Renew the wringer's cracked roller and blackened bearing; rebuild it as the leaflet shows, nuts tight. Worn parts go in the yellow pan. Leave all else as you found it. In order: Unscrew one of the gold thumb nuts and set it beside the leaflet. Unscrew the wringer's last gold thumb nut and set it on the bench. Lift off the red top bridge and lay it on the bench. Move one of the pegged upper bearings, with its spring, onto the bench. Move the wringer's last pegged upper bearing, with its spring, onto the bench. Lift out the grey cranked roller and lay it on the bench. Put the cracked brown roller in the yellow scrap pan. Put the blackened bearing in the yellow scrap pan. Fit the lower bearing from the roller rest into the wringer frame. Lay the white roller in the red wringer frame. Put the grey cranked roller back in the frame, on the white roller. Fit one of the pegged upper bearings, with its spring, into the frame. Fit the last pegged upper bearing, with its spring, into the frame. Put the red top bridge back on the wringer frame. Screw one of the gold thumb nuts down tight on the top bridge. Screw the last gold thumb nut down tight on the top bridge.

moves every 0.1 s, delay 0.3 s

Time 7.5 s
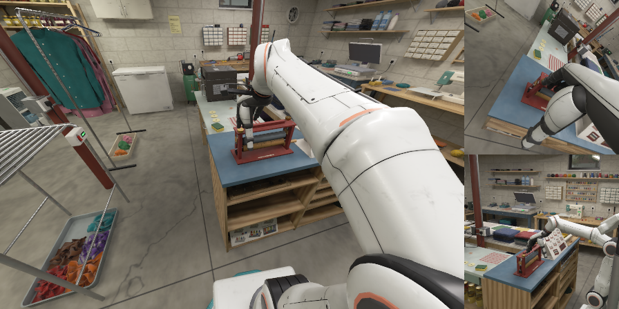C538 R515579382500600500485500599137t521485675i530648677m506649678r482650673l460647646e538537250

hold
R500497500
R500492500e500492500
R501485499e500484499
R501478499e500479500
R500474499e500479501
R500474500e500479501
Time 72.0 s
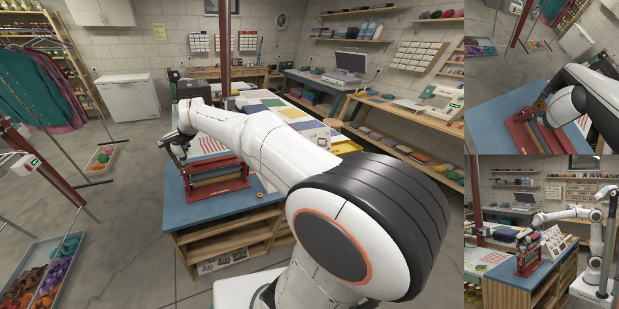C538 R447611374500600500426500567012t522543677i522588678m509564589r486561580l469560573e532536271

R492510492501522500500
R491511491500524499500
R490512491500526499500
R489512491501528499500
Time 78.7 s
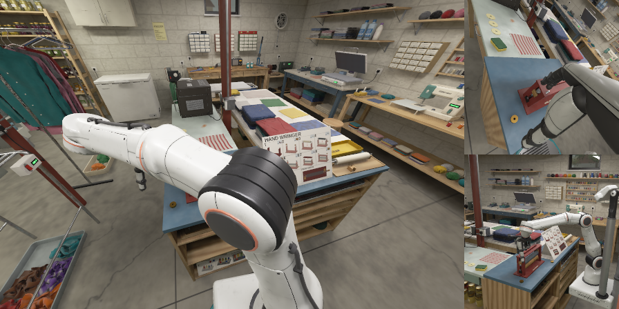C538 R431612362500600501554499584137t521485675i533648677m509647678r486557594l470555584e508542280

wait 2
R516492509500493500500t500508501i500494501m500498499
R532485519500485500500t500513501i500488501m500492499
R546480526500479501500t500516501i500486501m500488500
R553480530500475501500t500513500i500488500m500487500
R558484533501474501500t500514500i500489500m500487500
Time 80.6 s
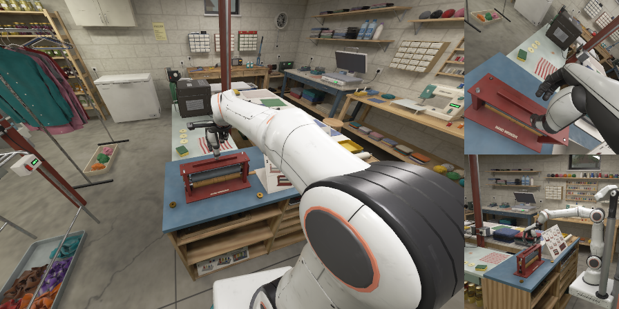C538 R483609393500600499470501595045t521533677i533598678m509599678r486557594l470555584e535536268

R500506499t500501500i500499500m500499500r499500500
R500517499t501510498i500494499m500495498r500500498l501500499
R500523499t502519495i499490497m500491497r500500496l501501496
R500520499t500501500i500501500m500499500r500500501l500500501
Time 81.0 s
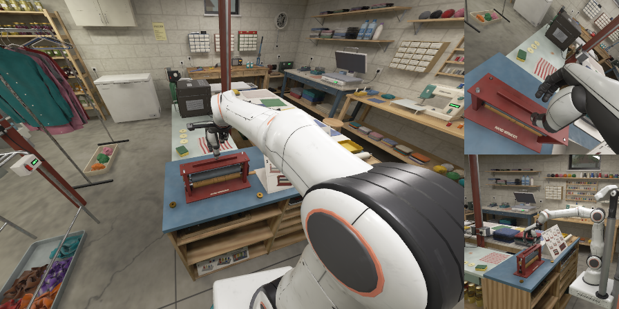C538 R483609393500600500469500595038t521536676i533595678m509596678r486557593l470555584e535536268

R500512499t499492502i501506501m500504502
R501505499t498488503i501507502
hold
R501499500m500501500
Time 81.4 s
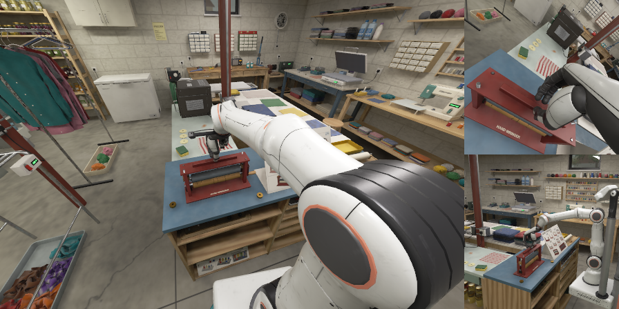C538 R482618393500600500469500595018t523550673i533588676m509589676r486557591l470556582e534536269

Rt500506500i500495500m500495500
Rt500505500i500494500m500495500
Rt500505500i500494500m500495500
Rt500503500i500494500m500495500
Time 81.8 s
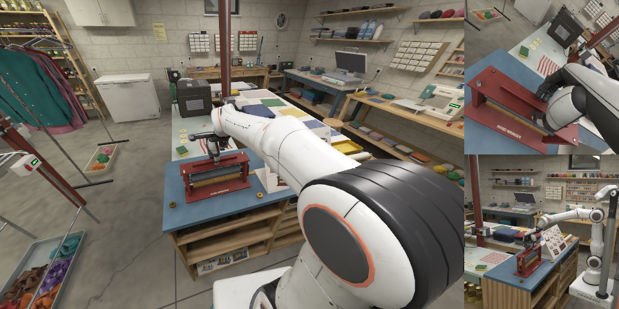C538 R482619393500600500469500595035t521538676i534595678m509594678r486557594l469555585e534536269

Rt500503500i500494500m500495500
Rt500504500i500494500m500495500
Rt500504500i500494500m500495500
Rt500499500i499499499m500495500
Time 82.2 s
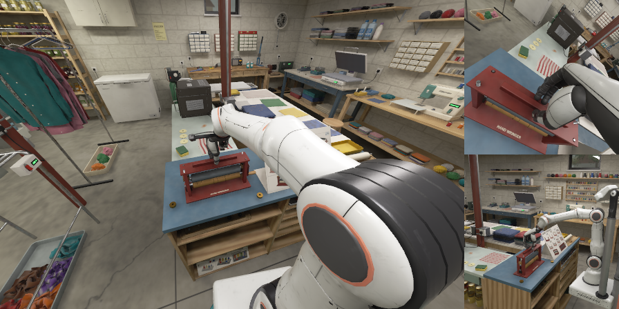C538 R482619393500600500469500595022t521544676i534587678m509587678r486557594l469555585e534536269

Rt501506498i499495498m500498498l501500499
Rt502519494i498490496m499493496r500501496l501501497
Rt503530490i497485495m499488494r500500496l501501496
Rt503531488i497484494m499486493r500500496l501501496
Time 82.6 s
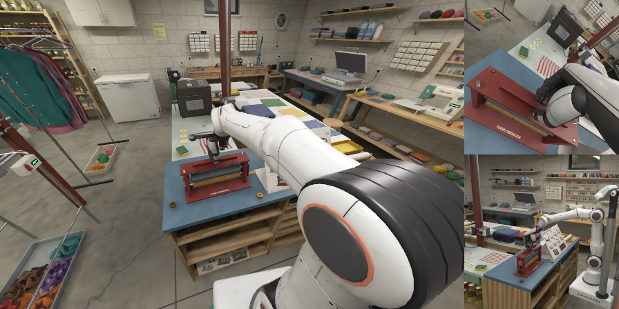C538 R482619393500600500469500595016t521546677i534582679m509582679r486557594l469555585e534536269

Ri497483494r500500496l501501496
Rr500501496
Rt503530489r500501496l500501497
Rr500501496l500501497
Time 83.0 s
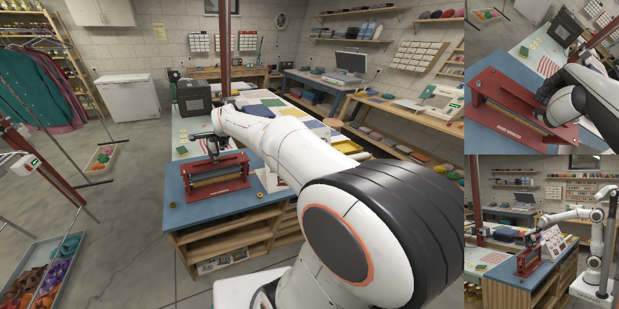C538 R482619393500600500470500595012t521548676i534581678m509582677r486557590l470556581e534536269

hold
Rr500501496l500501497
R500499499
hold
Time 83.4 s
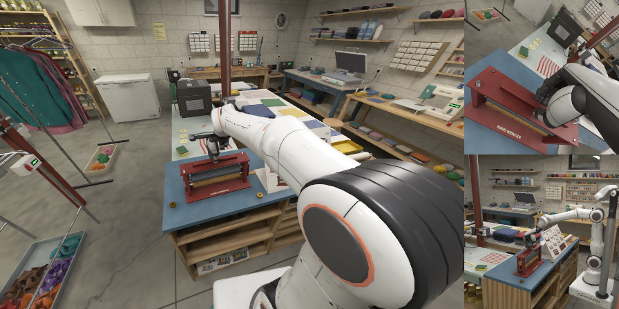C538 R482619393500600500470500595012t521548676i534581678m509582677r486558584l470558576e534536269

Rr499502498l500500499
hold
hold
R500487499
R500476498
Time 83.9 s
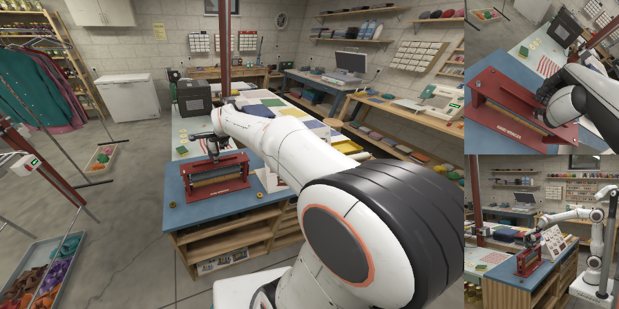C538 R482619393500600500470500595012t521548676i534581678m509582677r486560580l469559573e534536269

R499466495
R497464487
R491471471500500500500
R485482455
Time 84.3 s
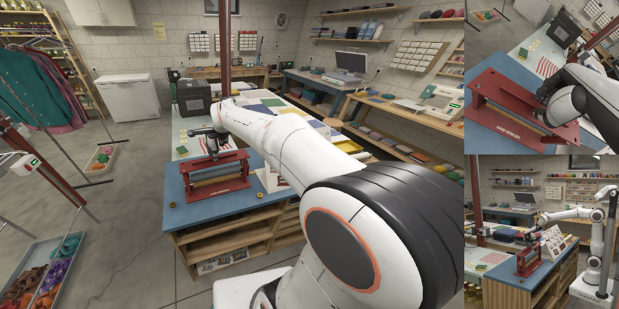C538 R482613393500600500470500595012t521548676i535581678m509582677r486560580l469559573e535536268

R479499443t504531488i496482493m500489496r500501499
R475516439498500500500m500489495
R481534447t503517493i498490496m500493498
R486545456
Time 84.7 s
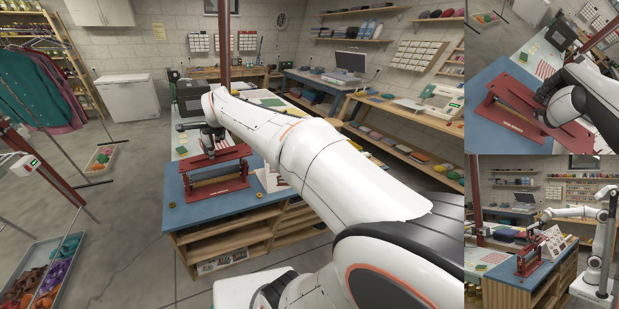C538 R478603379499600502471498596000t522560673i533575676m508574674r486560580l469559573e538536258

R490555469498500501500t499491505i501501502m500503504r500496515l501496512
R495561482t499493505m500501504
R499565492t499496503i500499501
R500548497t500503501
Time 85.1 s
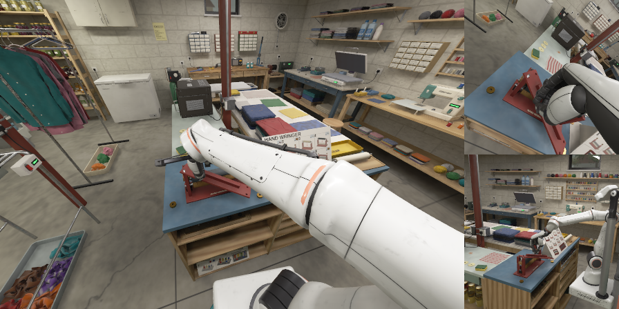C538 R470618358500600502471498596000t522562672i533574676m509573674r486560580l469559573e549538249

R501520499t501512496i498494498m500495497r500501498l501501499
R502494501t503525490i497489495m499492495r500500496l501501496
Rt504532486i496485494m498487493r500500496
Rr500500496l501501496
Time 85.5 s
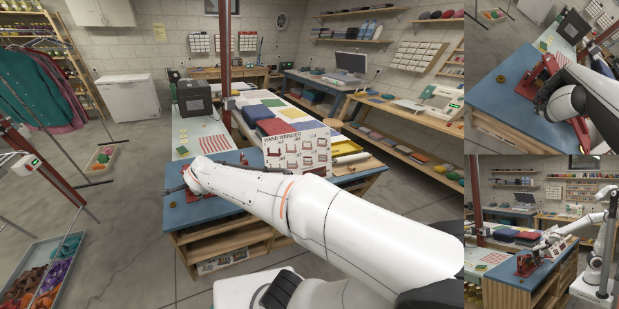C538 R468640355500600502471498596000t521557677i534573678m509571677r486557594l469555584e547537253

R501501501499500499500t504529487i497487494m499489493r500500496l501501497
Rt504528487i497487494m500490494r500501496l501501497
Rt503521491i498491496m501493496r500501496l500501497
R500494496t501512494i499495498m502498499r500501496l500501497
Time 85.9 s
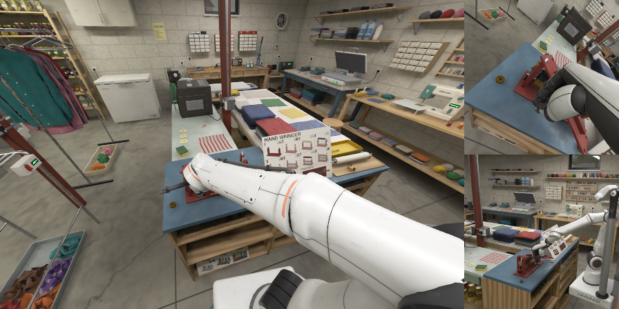C538 R469637355500600501471499596000t521561675i533572677m506569676r486557588l470557579e547537252

R499483489t500505498i500498500m502501501r500501496l500501497
R500472488499503502500t500502498i500501500m500503501r500500498l500500499
R505467493496509504500t499491500i501509501m500512502r500499503l501498503
R513466508493514506500t499480501i501520501m500522502r500499506l501497505
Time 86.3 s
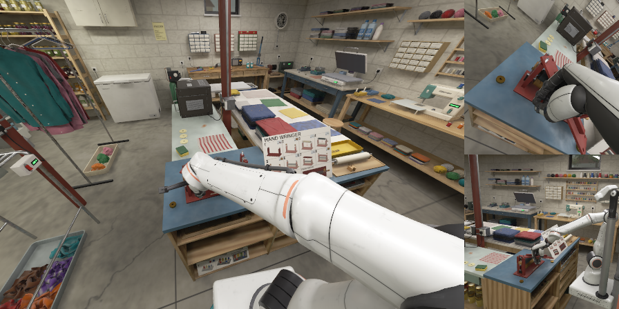C538 R468635354500600501471499596000t522561675i534572677m507570676r486558583l470558575e548537252

R524467526493517508500t499477502i501521501m501522502l500498508
R533475541493519509500t500485501i499514500m501513500r500500503
R539490548493520510500i499505500m501504500r500500503l500501504
R538504546494518509500t500499500r500500503l501500502
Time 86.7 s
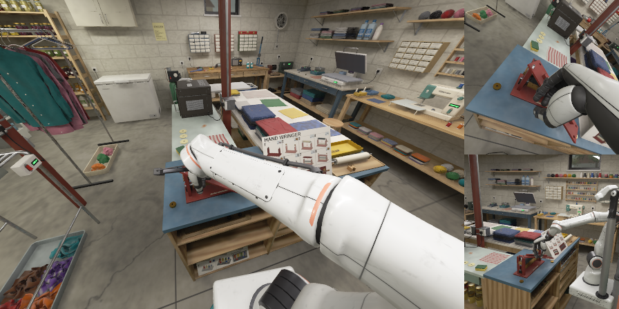C538 R471621354492600496486503599020t521546676i535587679m507588678r486557587l470556579e552539247

R532511537496515507500i500499500r499500503
R521510524498510504500t500501500r499500503
R510505511501505501500
Ri499499499m500499499
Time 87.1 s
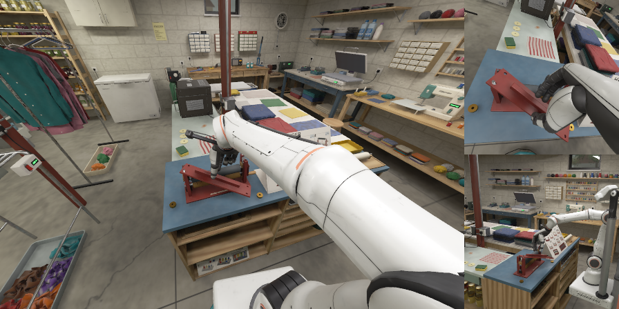C538 R486618372475596489512514598038t521537676i534596679m509596679r486557591l470555584e542537250

Rr500500501
Rt501501501
R499506498
R496518496501499501500
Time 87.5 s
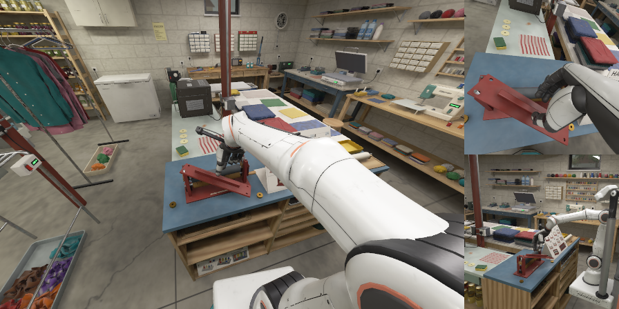C538 R489620377472596491518515597036t521538676i534594678m509595678r486557593l470555584e540536254

R495524495
R495520496
R497512498
R500505499501500500500
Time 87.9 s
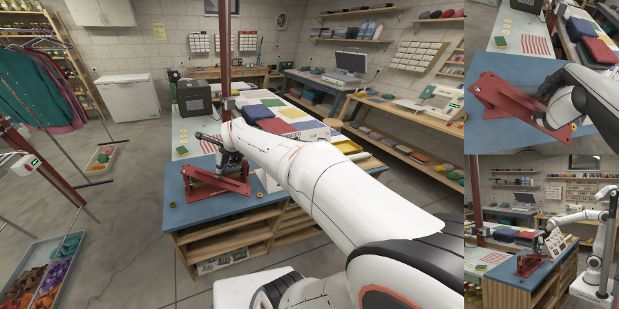C538 R488626376472596491517514598035t522539677i533594678m509595678r486557594l470555584e540536254

hold
hold
Rt500506499i500496500m500496500
hold
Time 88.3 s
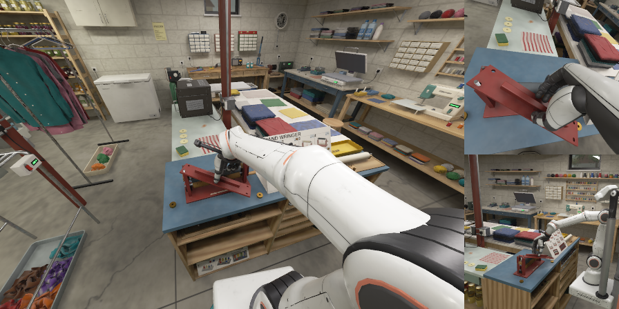C538 R487630375472596492517513598035t522539677i533594678m509595678r486557594l470555584e540536255

Rt500505500i500496500m500496500
Rt500503500i500496500m500496500
Rt500503500i500496500m500496500
Rt500504500i500496500m500496500
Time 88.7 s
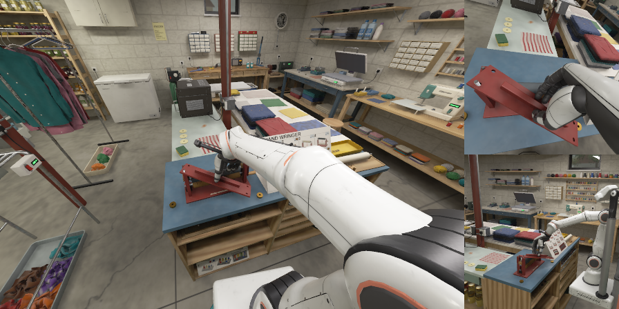C538 R487630375472596492517513598026t522544676i533591678m509591678r486557594l470555584e540536255

Ri500496500m500496500
Rt499499500i500496500m500496500
Ri500496500m500495500
Rt500506498i500498499m500498499
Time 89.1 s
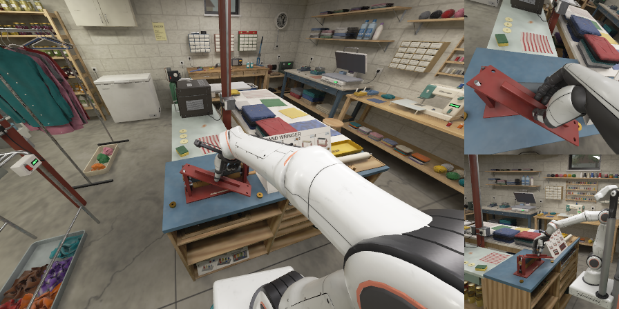C538 R487630375472596492517513598018t522547677i533586678m508586678r486557594l470555584e540536255

Rt502520494i499494498m500495497r500501497l500501497
Rt503531489i498489495m500490494r500500496l501500496
Rt503532489i497486495m499487494r500500496l501501496
Rt503530489r500500496l501501496
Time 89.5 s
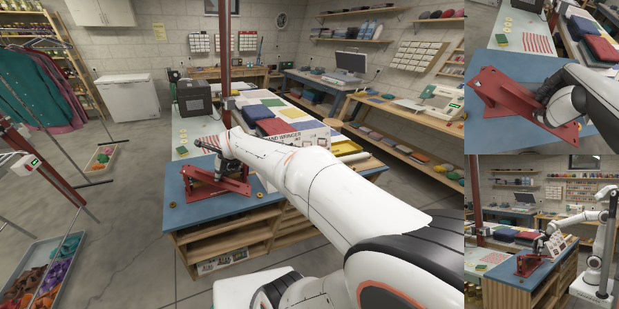C538 R487630375472596492517513598015t522547676i534583678m509583678r486557594l470555584e540536255

Rm499486494r500501496
Rr500501496l500501497
Rr500501496l500501497
R501498500500500499500
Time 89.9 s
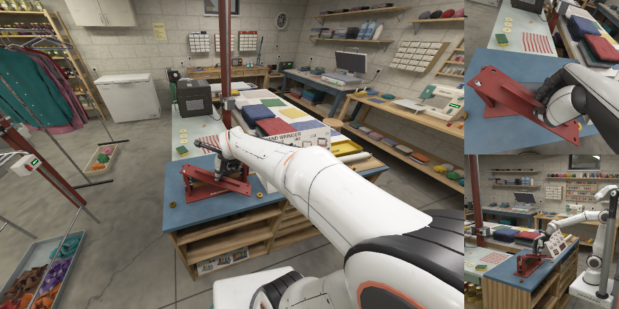C538 R487630375472596492517513598012t521550676i533583678m508584677r486557588l470557579e540536255

R501496500501500498500r500501496l500501497
R500493500501500496500
R500490500501500495500
R500488500502500494500t504529489m499486493r499502498l500501498
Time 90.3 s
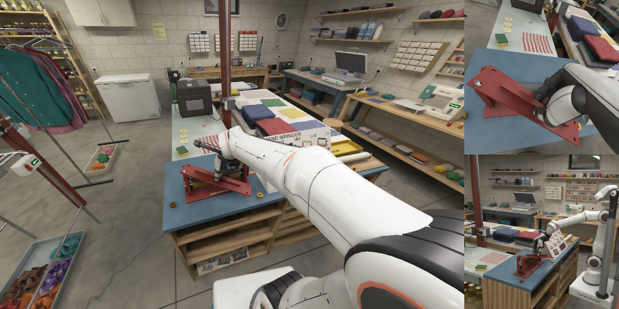C538 R487630375473596492517513598012t521550676i533583678m509583678r486558583l469558575e540536255

R500487499502500493500
R500486499502500493500
R499487500502500492500
R499485499502500492500
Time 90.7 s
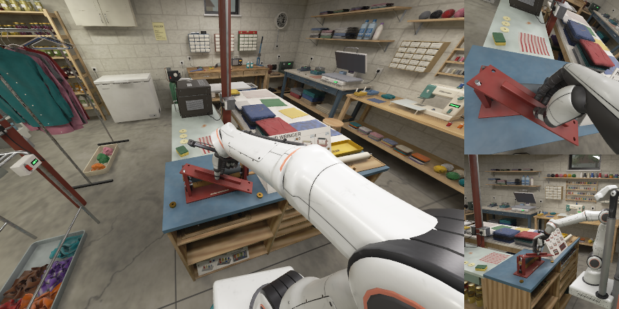C538 R487627375481598495518509598012t521550676i533584678m509584678r486560580l469559572e540536255

R499485499502500493500
R499487499502500494500
R499490499502500494500
R499492500501500496500
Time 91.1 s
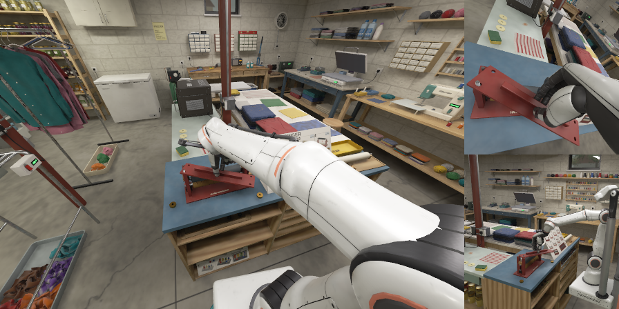C538 R487621375493600499519503598012t521550676i533584678m508584678r485560580l469560572e541536255

hold
R501497500
R501497499
hold
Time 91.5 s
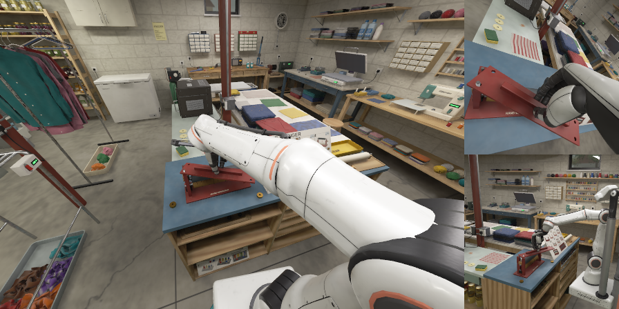C538 R487618376500600501519499598012t521550676i533583678m508584678r485560580l469560572e541536256

R501495499
R501491499
R500486499
R500485500
R501483500
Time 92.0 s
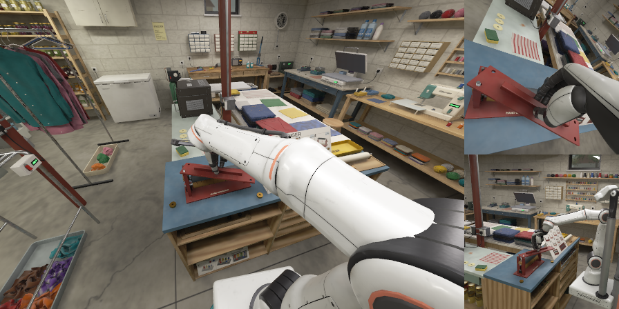C538 R487618375500600501519499598012t521550676i533583678m508584678r485560580l469560572e541536256

R501480500
R501482500
R501491499
hold
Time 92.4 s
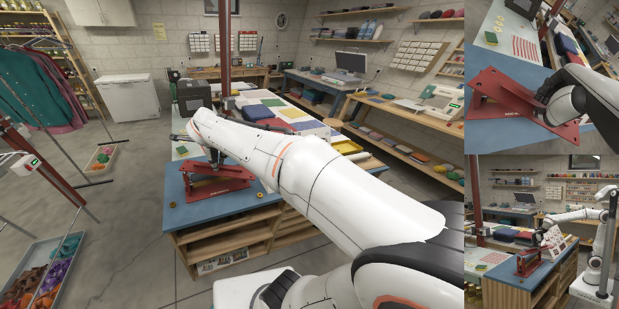C538 R487613375500600501519499598012t521550676i533584678m508584678r485560580l469560572e542536256

hold
hold
hold
R491491489501493500500
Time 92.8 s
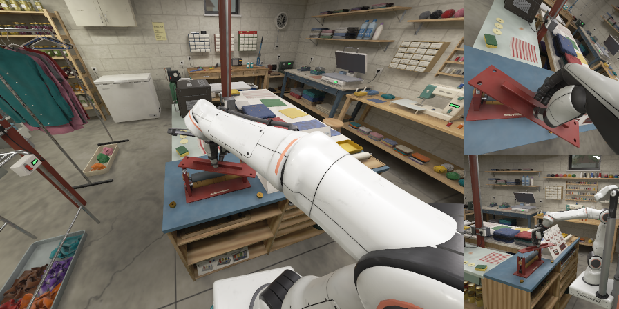C538 R487609375500600501520499598012t522550676i533584678m508583678r485560580l469560572e542536255

R481487477501485500500
R474493467501479501500
R471507464501476501500
R473526467500477501500
R478541473500480502500
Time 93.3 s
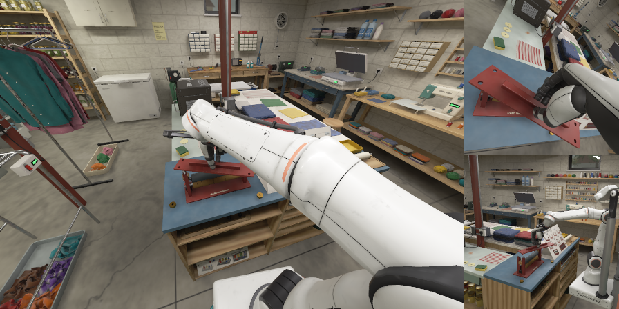C538 R483607371500600501509499600012t522550676i533584678m508583677r485560580l469560572e545537252

R487552483500488502500
R495557492500494502500
R499559497
R501557499t503528489i498484494r500501500
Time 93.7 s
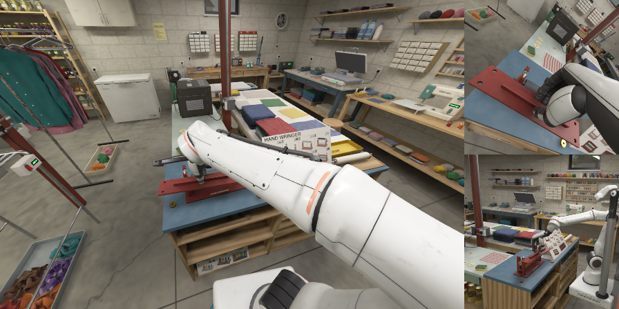C538 R471618357500600502475498597012t522550676i533584678m508583677r485560580l469560572e551539248

R501548499
R501535498
R501517498
R501504499
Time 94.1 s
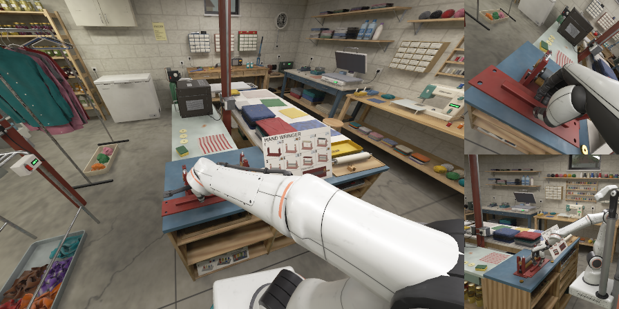C538 R469644356499600502470498595012t522550676i533584678m508583677r486560579l469560572e546537254

hold
hold
hold
hold
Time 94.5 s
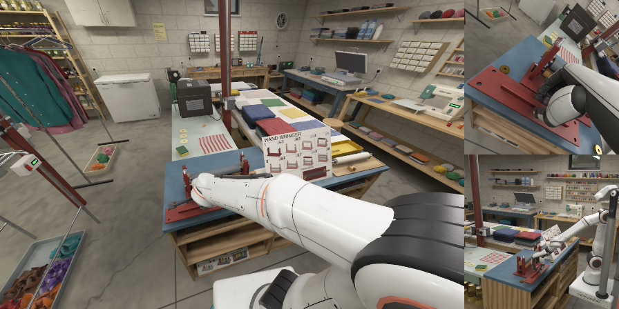C538 R469654355498600502470497595012t522550676i534583678m508583677r486561580l469560572e542536258

R501498500
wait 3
R501507500
R501516500499501499500
R502517499
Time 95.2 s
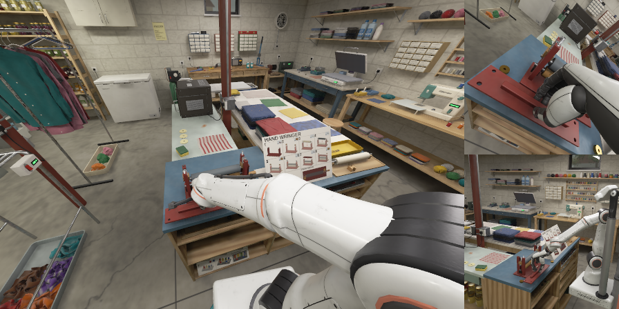C538 R469655355498600502470497595012t522550676i534583678m508583677r486561580l469560572e542536258

R501510499
R501504499
R501501500t502522493i498488496m500489495
Rt501507498i499496499m500496499
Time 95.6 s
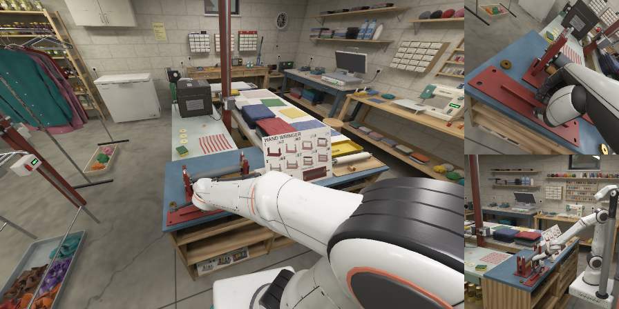C538 R469661355499600501471498596012t522550676i534583678m508583677r486561580l469560572e539536261

Rt500499500i500501500m500501500
Ri500501500m499501500
Rt500499500i500502500m500502500
Rt500499500i500502500m500502500
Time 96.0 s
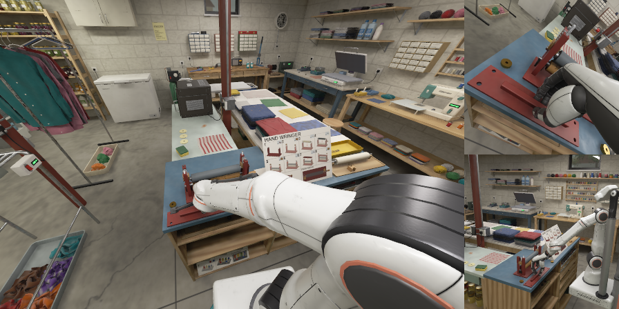C538 R469662356499600502471498596014t522549676i534584678m509584678r486561580l469560572e538536263

Rt500496500i500504500m500504500r500499502l500499502
Rt500495500m500504500r500500505
Rr500498505l501497507
Rr500495506l501499504
Rr500497506l501498507
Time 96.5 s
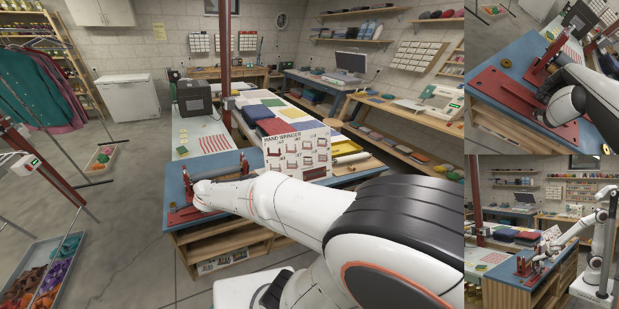C538 R469662356499600502471498596020t522546676i534587678m509587678r486561580l468559572e538536262

Rr500498505l501499506
Rl501499505
Rr500500503
Rt499500500r500501502
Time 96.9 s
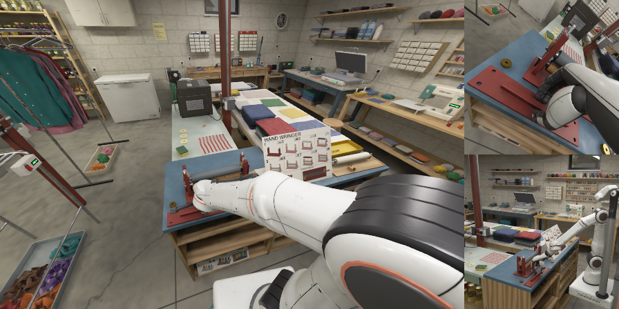C538 R469662356499600502471498596026t522543676i534590678m509590678r486556588l469557579e538536262

R500497500r500501502
R500483500
R501468500500499500500t500497500i500503500m500503500
R501467499500495500500t500494500i500507500m500507500
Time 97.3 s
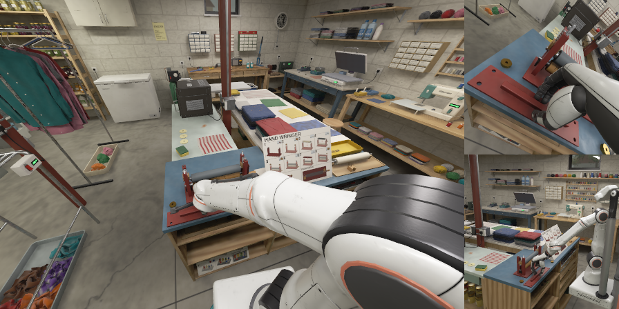C538 R469662356499600502471498596026t521542676i534590678m509590678r486556593l470556584e538536262

R501473500499490499500
R501475501498488499500
R500474501498487499500
R500474501498486499500
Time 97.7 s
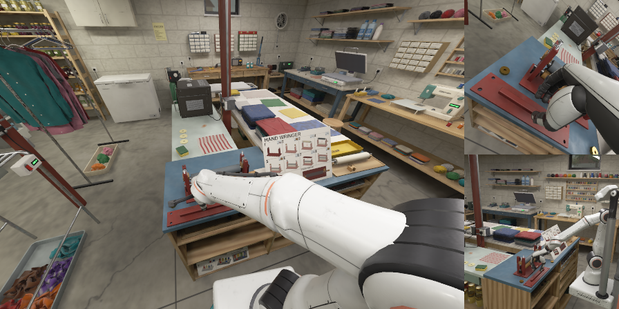C538 R469650355499600502466498594036t521538676i534595678m509595678r486557593l470556584e543536257

R500474501498485499500
R500473500498484499500
R500472500498484499500
R500469501497482499500
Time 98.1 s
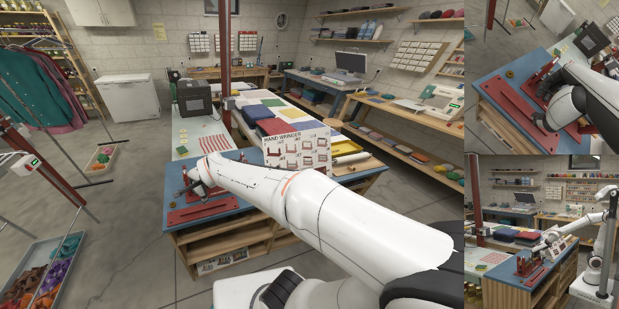C538 R469640355501600499447501585039t521537676i534596678m509597678r486557593l470556584e545537252

R499463503497478498500
R496460506497475498500
R489461513497472498500
R482467521497471497500
